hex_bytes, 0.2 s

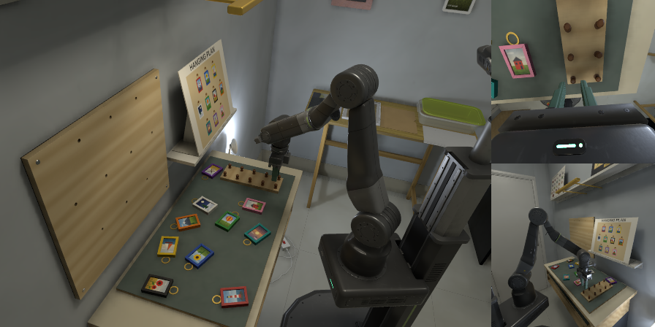R 170 864 1111, 0 100 0, 31 0 95, 29. Base. Camera 953, 3 59 81, 100 -6 0

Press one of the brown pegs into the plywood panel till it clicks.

7B07F2933800800800BCC800800800
